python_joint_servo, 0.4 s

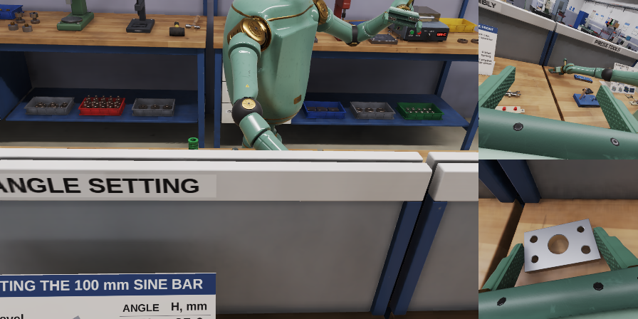R joints 50 50 -58 47 31 -32 -109, 616 -617 20, 67 -44 -60, -55 -84 0, 92. L joints 28 60 3 119 -70 66 -49, 423 225 427, 32 -94 -7, -93 -33 13, 110. Torso joints 383. Base. Camera 848 -1412 806, -48 70 -53, 81 58 4
right.servo_j([0.878, 0.868, -1.015, 0.819, 0.538, -0.553, -1.907])
right.gripper.move(0.092)
left.servo_j([0.492, 1.043, 0.056, 2.078, -1.220, 1.155, -0.862])
left.gripper.move(0.110)
torso.move(0.383)
base.move(0.000, 0.000, 0.000)

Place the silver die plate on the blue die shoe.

right.servo_j([0.850, 0.992, -0.981, 1.111, 0.586, -0.747, -1.812])
right.gripper.move(0.082)
left.servo_j([0.488, 1.044, 0.061, 2.079, -1.218, 1.156, -0.864])
